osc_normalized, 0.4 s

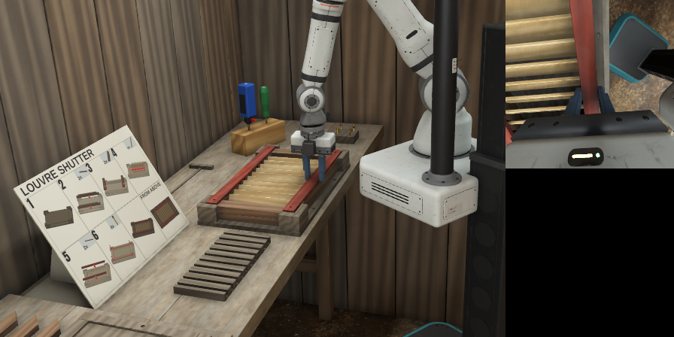R 290 238 63, 2 -3 -100, -83 -56 0, 29. Base. Camera -1087 1289 769, 79 -49 -36, -55 -83 -7

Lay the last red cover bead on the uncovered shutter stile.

[-0.005, 0.047, 0.062, 0.000, 0.000, 0.000, 0.65, 0.000, 0.000, 0.000]
